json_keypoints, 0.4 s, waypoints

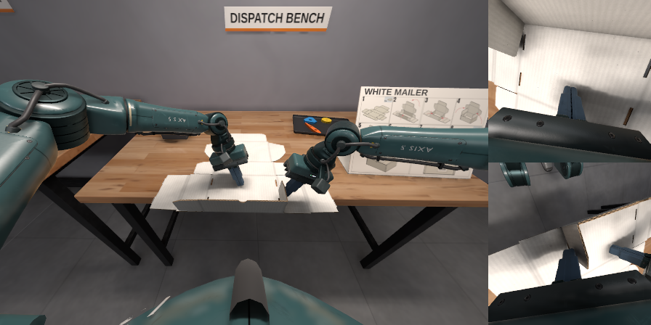R 426 -117 828, 7 38 -92, 1 92 39, 0. L 492 24 797, -18 -34 -92, -1 94 -35, 0. Base. Head 1 40. Camera 112 2 1200, 77 2 -64, 2 -100 0
{"right": {"points": [417.8, -163.2, 938.1, 426.3, -126.4, 823.8, 426.5, -107.9, 831.5]}, "left": {"points": [513.9, 65.3, 907.3, 492.2, 33.8, 793.1, 492.3, 14.9, 800.0]}, "base": [0.0, 0.0, 0.000], "head": [0.022, 0.700]}

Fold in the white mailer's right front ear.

{"right": {"points": [418.2, -104.2, 923.5, 409.2, -65.1, 810.0, 409.3, -46.8, 818.0]}, "left": {"points": [513.2, 62.1, 892.0, 490.5, 33.1, 777.1, 490.4, 9.7, 785.8]}, "head": [0.020, 0.699]}
